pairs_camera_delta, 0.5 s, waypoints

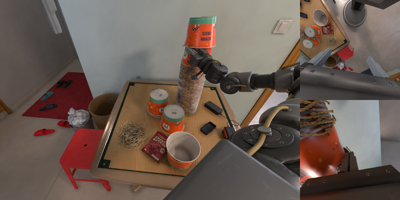R 202 -267 726, -45 -71 54, -87 20 -45, 3. L -191 -89 179, 0 75 66, -78 42 -47, 110. Camera 744, 0 -75 -66

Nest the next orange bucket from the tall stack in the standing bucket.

R: position x=+0 y=-42 z=-41 grip=+1 | L: position x=+0 y=+0 z=+0
